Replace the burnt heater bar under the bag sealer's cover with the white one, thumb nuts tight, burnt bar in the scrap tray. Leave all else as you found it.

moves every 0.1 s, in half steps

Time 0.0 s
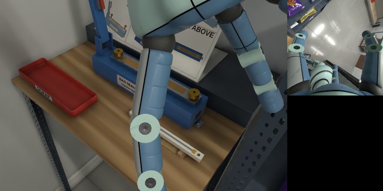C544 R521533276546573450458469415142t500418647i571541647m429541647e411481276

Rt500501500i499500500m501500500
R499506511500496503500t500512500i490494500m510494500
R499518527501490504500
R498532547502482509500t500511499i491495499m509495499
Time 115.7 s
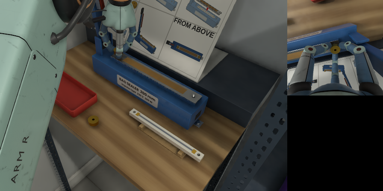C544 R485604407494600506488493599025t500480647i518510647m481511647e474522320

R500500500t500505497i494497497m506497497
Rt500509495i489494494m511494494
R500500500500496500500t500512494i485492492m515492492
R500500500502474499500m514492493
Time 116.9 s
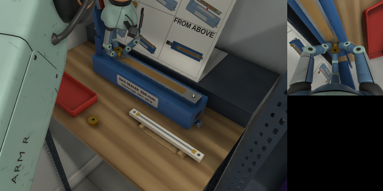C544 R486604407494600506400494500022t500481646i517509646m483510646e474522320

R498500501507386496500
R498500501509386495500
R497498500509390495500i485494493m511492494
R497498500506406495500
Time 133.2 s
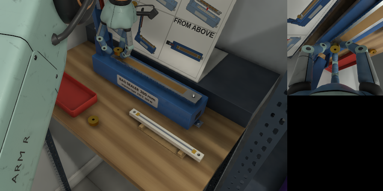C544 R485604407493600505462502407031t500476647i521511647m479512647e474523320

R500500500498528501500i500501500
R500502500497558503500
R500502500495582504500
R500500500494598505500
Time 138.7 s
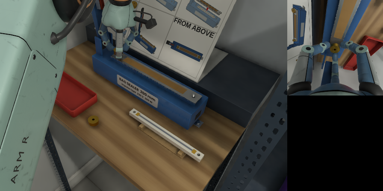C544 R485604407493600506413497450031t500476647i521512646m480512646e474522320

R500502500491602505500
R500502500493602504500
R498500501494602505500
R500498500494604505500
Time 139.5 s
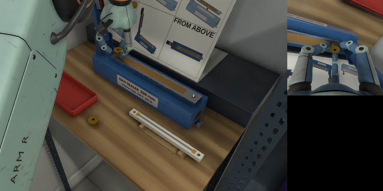C544 R485604407493600506450491586031t500476647i521512646m480512646e474522320

R500502500493600504500
R500500500493588504500
R500500500495568504500t500506499i495498500m504498500
R500500500498538501500t500506500i496499501
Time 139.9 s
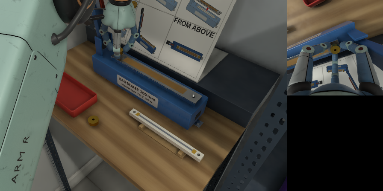C544 R485604407493600505506495600027t500479647i519511646m481511646e474522320

R500500500500514500500
Rt500499500m499500500
Rt500504498i495497497m505497498
Rt500508496i490494494m511494495
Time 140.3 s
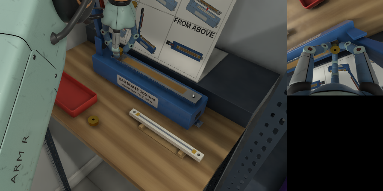C544 R485604407494600506508495600024t500480647i517510647m481510647e474522320

R500500500500494500500i491494495
R500500500502472499500i492495496
R500500500503446497500
R500500500505422496500t500508497i492495496
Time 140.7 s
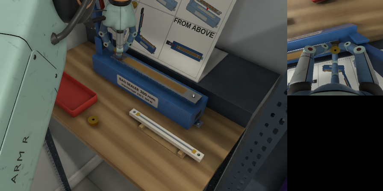C544 R485604407494600505480493598023t500481646i516509646m482510646e474522320

R500498500507406496500t500509496i491494495m512494494
R500498500507398496500t500510496i489493495m513493494
R500500500506396495500i489493494m514493493
R498502501506396495500t500511495
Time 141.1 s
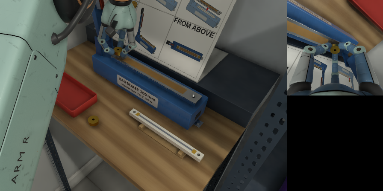C544 R485604407493600505418491556022t500481646i516509646m483510646e474522320

R498500501506396495500i488493494
R498498501506398495500
R498498501507398496500
R498500501507396496500
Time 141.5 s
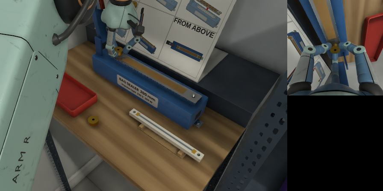C544 R486604407493600505402494482022t500481646i517509646m483510646e474522320

R498500501509398495500
R497500500509396495500
R497498500506400495500
R497498500505414496500m512492493
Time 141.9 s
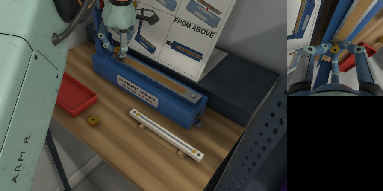C544 R486604407494600505441500419022t500481646i517509646m483510646e474522320

R497500500505430496500t500508497i491495496m509494496
R497500500504462499500t500503499i497498499m503498499
Rt500499500i501501500m499501500
R498500501500498500500t500497500i502502500m497502500
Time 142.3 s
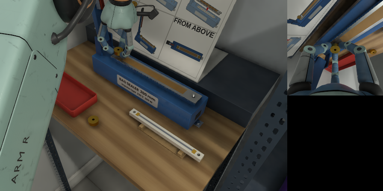C544 R485604407493600506462503407025t500480647i518509646m482510646e474522320

Rt500497500i502502500
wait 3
Rt500499500i501501500
hold
Rm499501500
hold
hold
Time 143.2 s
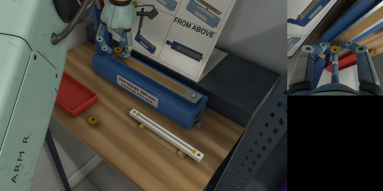C544 R485604407494600506463503407031t500476647i521512646m479512646e474522320

R500498500498528501500
R500498500495556504500
R500498500495570504500
R500500500495578504500
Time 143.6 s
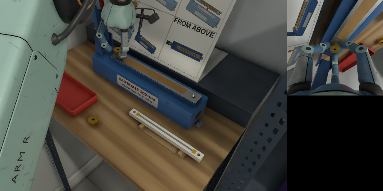C544 R485604407493600506433500426032t500476647i521512646m479512646e474522320

R499500498495574504500
R500500500495562504500t500505500i496498501m504497501
R500500500497538503500m508495501
Rt500505500i496498500m504497500
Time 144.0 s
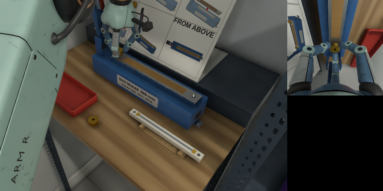C544 R485604407493600506408496462026t500479647i519511647m482511647e474522320

Rt500500499i494497499m501499499
R500502500499500498500t500504498i495497498m505497497
Rt500509496i491495495m511494495
R500500500500496500500t500510497i490494495m513493495
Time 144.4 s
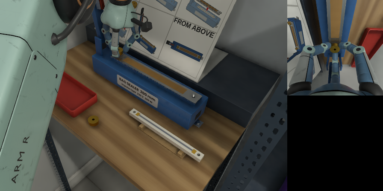C544 R485604407493600505407496463023t500480647i517510647m483510647e474522320

R500500500502472499500m512493495
R500500500503446497500m511493495
R500500500506430498500t500509496i489494495
R500500500506424498500t500510495i488493494m512492493
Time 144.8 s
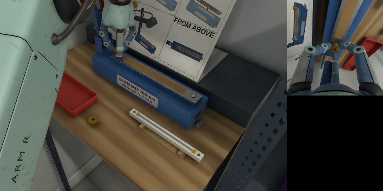C544 R485604407493600505426499433022t500480647i517509647m484510647e474522320

R500500500505426496500t500511495i486493493m514491493
R500498500505436496500t500512495i486492493m514490492
R500496500503462497500
R500492500
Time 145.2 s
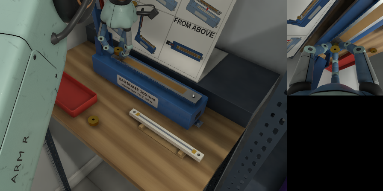C544 R485604407494600505462503408022t500481647i517509647m484510647e474522320

Rt500510496i488494494m512491494
Rt500508497i490495495m510493495
hold
hold
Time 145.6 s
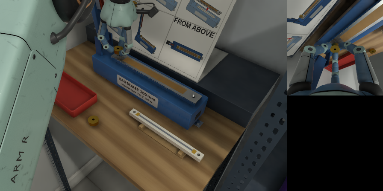C544 R485603407494600506462503407022t500480647i517509647m484510647e474522320

R502482496t500509496
R505466488
R515472459
R523488425
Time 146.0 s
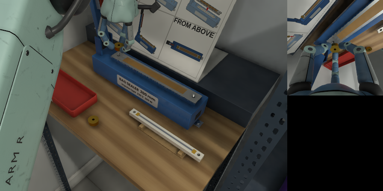C544 R487598403494600506462503407022t500480647i517509647m484510647e474517316

R514500406498504501500
R499512401498506501500t500510496i488494494m511491494
R490536408500508500500t500511495i487493493m512490493
R486558422498508501500t500512495i486493493m514490493
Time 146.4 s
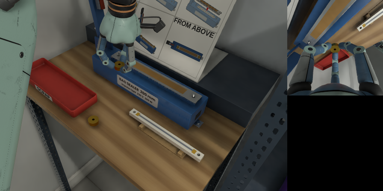C544 R487602383493600507458503409022t500480647i517509646m484509647e474502302

R487576442497508500500m514490492
R492586460497508500500
R493578474498506501500
R496564483500504500500
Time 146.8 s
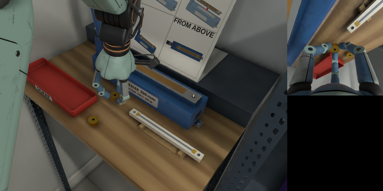C544 R485619373493600506453502412022t500481647i516510646m484509647e474503302

R499542490500502500500
R499526496t500509496i490494495m511493494
Rt500503499i496498499m504497499
Rt500499500i501501500m499500500
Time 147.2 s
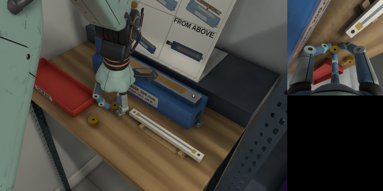C544 R485625372493600506453502412022t500480647i517509646m484509647e475505305

R500502500t500497500i503502500m497502500
Rt500495500i504503500m496503500
Ri505503500m495503500
Ri503502500
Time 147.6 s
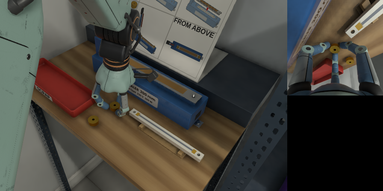C544 R485626372493600506453502412032t500475647i520512647m480512647e475505305

Rm498501500
Rt500500499
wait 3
R501482502
R501464502500506500500t500494500i506503500m495503499
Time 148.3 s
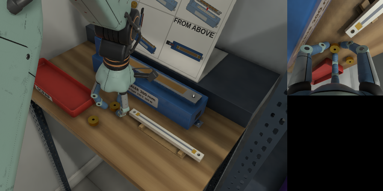C544 R485624372493600506453502412035t500475646i522513646m478513647e474504304

R504462502498526501500t500486500i512507500m488507499
R507468505496548501500
R512466508496572501500
R513462510494590502500m496502500
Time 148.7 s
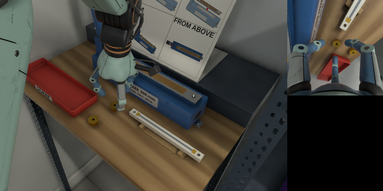C544 R487616373494600506425500433060t500461646i533519647m467519646e474502301

R515462508491600502500
R516462510493600501500i501500500
R519464513493600501500
R520468514494602502500
